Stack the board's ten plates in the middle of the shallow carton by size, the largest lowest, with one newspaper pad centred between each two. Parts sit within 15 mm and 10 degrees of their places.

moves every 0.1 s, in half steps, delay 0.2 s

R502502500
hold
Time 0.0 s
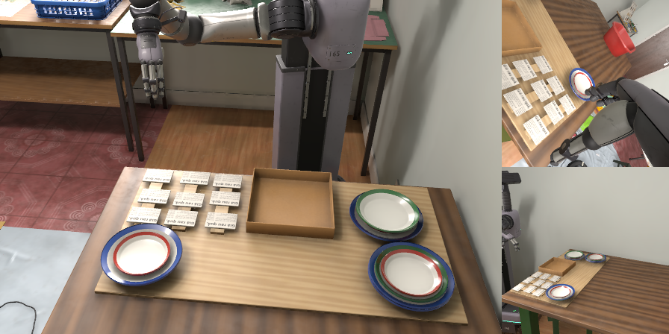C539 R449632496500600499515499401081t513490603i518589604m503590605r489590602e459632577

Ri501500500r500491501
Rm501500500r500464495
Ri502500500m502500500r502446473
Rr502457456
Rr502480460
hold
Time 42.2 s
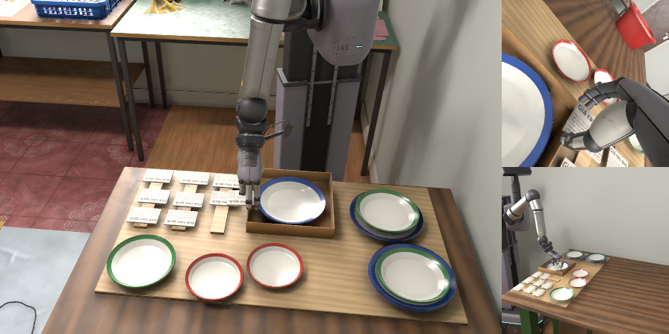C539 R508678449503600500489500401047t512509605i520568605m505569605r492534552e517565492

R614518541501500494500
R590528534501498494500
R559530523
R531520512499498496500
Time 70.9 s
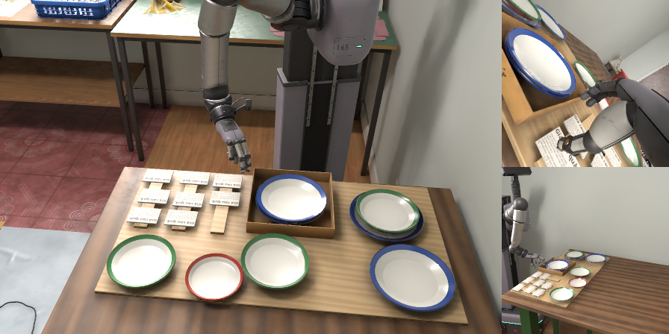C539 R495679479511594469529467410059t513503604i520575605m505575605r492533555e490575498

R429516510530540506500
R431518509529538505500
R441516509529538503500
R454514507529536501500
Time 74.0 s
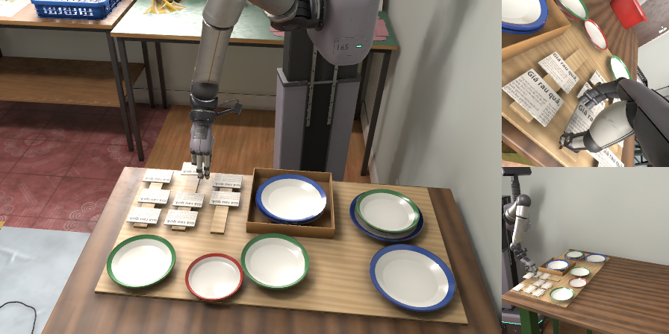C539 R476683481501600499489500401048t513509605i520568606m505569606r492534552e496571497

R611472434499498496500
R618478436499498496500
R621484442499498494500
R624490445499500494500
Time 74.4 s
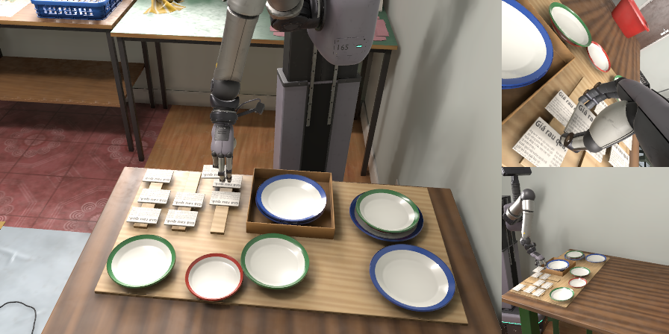C539 R492677470502600500489500401048t513509605i520568606m505569606r492534552e509564496

R627496453499500494500
R630504458
R632512466499500496500
R621520481499500496500
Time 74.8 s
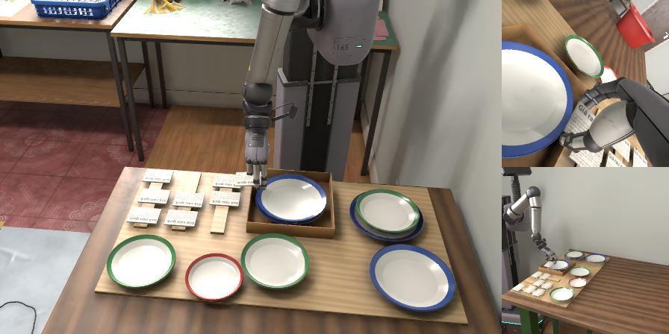C539 R513675461505600499489500401048t513509605i520568606m505569606r492534552e524561495

R597524496499500494500
R564522506
R534514506
R515508503500498498500
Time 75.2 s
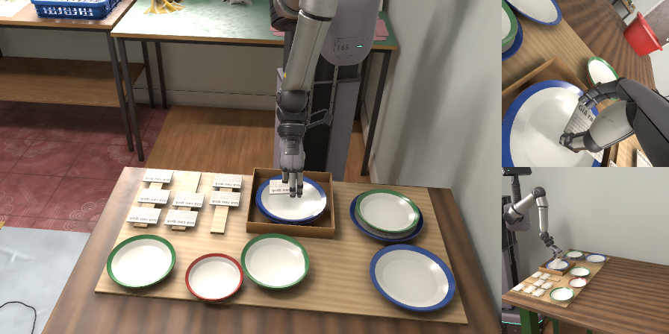C539 R532678458508600499489500401048t513509605i520568606m505569606r492534552e540563494

hold
hold
hold
hold
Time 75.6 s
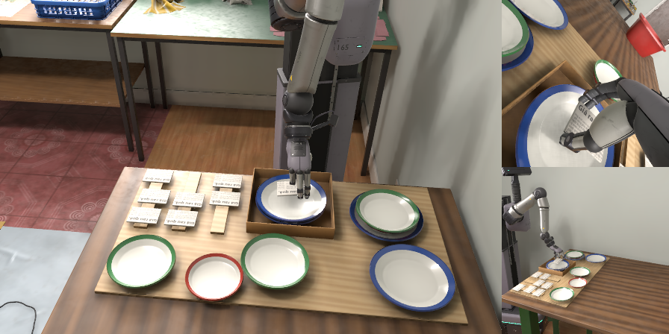C539 R535679459509600499490500401048t513509605i520568606m505569606r492534552e543565494

hold
R498502500
R496502501
hold
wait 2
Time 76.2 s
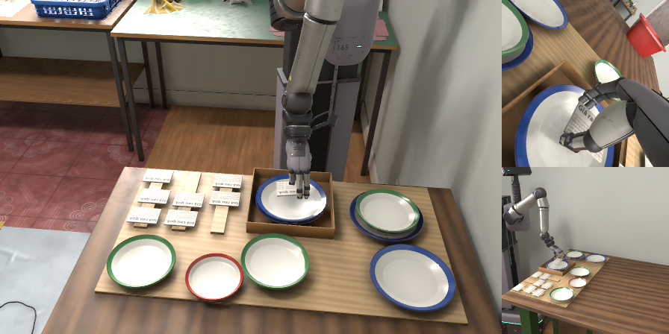C539 R534679458509600499490500401048t513509605i520568606m505569606r492534552e543565494

hold
R502526500
R502548502
R502558502
R502550500t499503500i500498500
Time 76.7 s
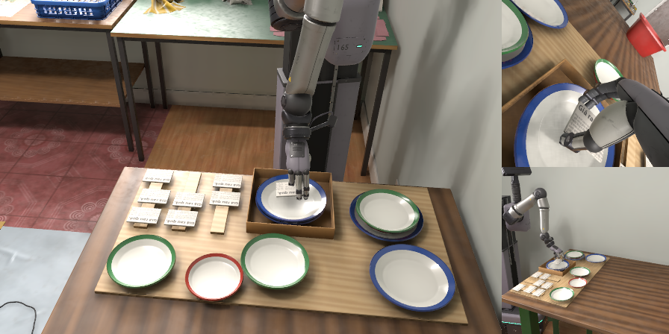C539 R534681459509600499490500401048t513509605i520568606m505569606r492534552e543565493

R500532500t500501500i500499500m500499500
R500518500t500499500i500501500m500501500
Rt500498500i500503500m500502500
Rt500497500m500503500
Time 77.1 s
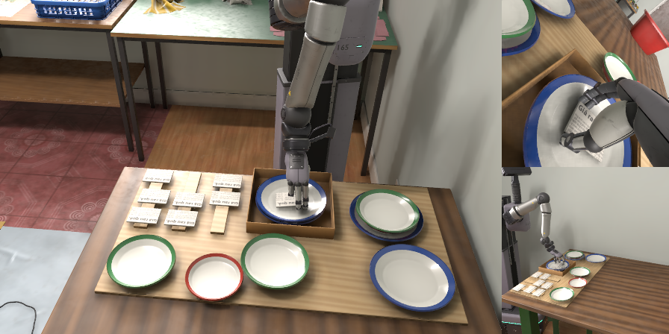C539 R534688459509600499490500401048t512508605i520568606m505569606r492534552e543573488

hold
Rt500499500m500503500
hold
Rm500503501
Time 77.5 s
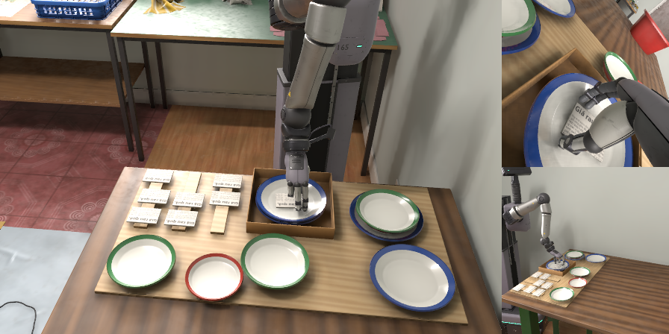C539 R534689459509600499490500401053t512505605i520571606m505571605r492534552e543574488

R502494500
R502478500m500503501
R503464493496494501500t500508500i500493500m500491500r500500503
R504458479489482504500t500512500i500489500m500488499e501470518
R514460457480472504500t500511500i500489500m500487499r500500503e505482513
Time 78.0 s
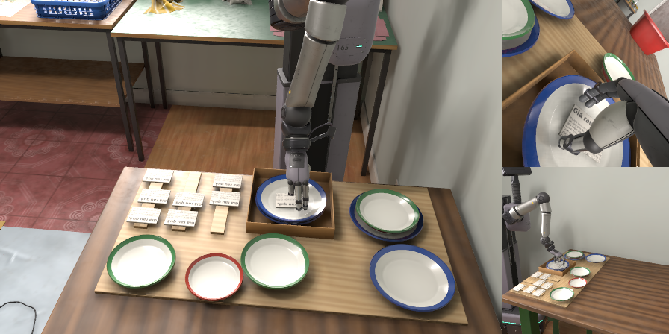C539 R534687458509600499490500401054t512506605i520571606m505574606r492534552e543572489

R532464435476466505500t500511500i500488500m500487500e508492509
R550472419474464503500t500510500i500494500m500495500e508502500
R563480414474462501500t500504500i500495500m500494500e509512494
R571488415473462499500t500504500
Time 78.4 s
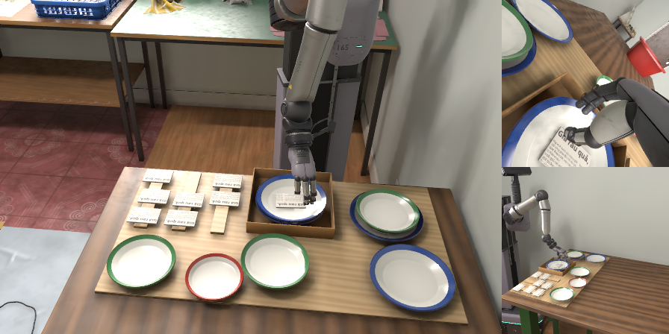C539 R537680451507599490505489401025t512519605i520557606m505557606r492534555e544569491

R578496418473462497500t501502499i500497499m500496499r500500499
R582502421473464497500t500502500i500499500m500499500r499500500
R585508424475464495500r499500500
R588514428474462493500i500501500m500501500r500500501
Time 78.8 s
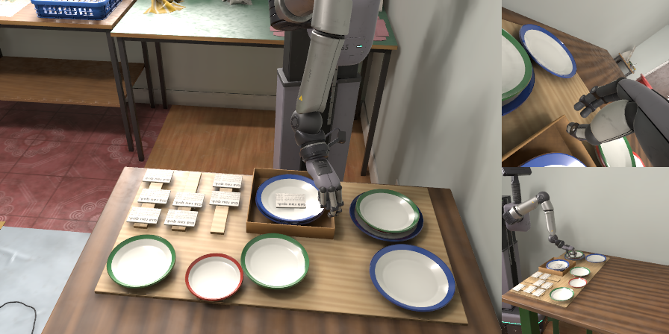C539 R549677436511597477526475407016t513524604i520553605m505553605r492534555e545571490

R589520432474462493500
R581524444474462491500
R569524458475464488500
R548520474480470490500
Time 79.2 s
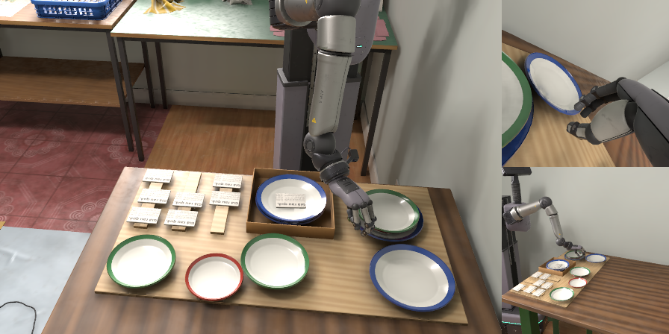C539 R564679423521592466544460420016t512525605i520553605m505554605r492534556e547580486

hold
R509506496
hold
hold
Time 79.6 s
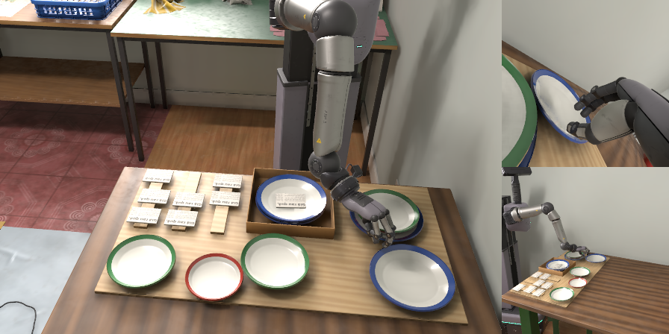C539 R572682418531587461554450432016t512525605i520554605m505554605r492534556e546590482

hold
R500524502
R502544502
R502554502
R504548497
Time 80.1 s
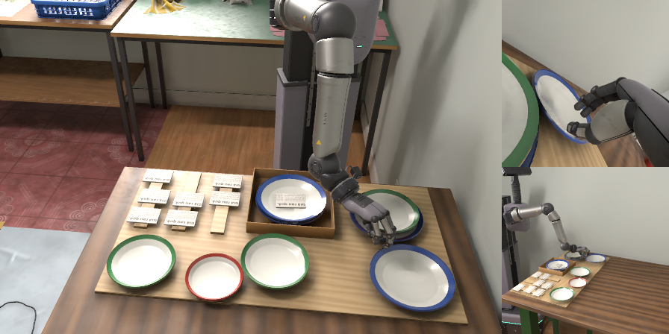C539 R572684419531587461554450432016t512525605i520554605m505554605r492534556e546591482

R507534493
R510522488t500505500i500496500m500496500
R512512488t500506500i500495500m500495500
R514506487t500506500i500495500m500495500
